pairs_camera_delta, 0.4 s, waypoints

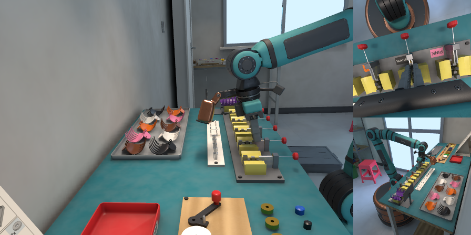R 241 58 825, 25 93 26, -10 29 -95, 9. Camera 365, -5 -95 -29

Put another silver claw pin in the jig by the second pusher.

position x=-27 y=-29 z=+40 rotation rx=+0.8 ry=-0.7 rz=+3.9 grip=+10
